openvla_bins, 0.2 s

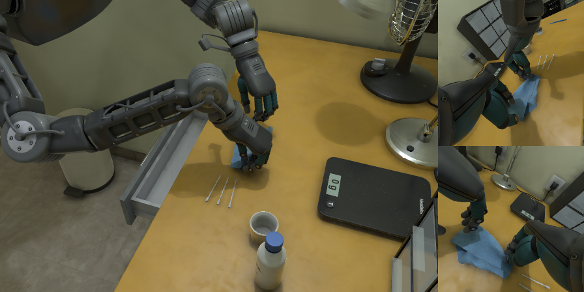R 67 27 866, -8 60 79, 96 27 -11, 0, tips 15 39 125, 21 52 126, 4 52 126, -12 47 122. L 80 -79 928, 0 70 71, -55 -59 59, 22, tips 15 -28 124, 21 -66 126, 4 -65 125, -12 -66 122. Base. Camera 1561, 0 -70 -71

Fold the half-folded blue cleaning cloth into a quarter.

128 128 128 128 128 128 0 128 128 128 128 128 128 128 128 128 128 128 128 132 131 129 126 118 121 59 128 128 128 128 128 128 128 128 128 128 128 128 128 128 128
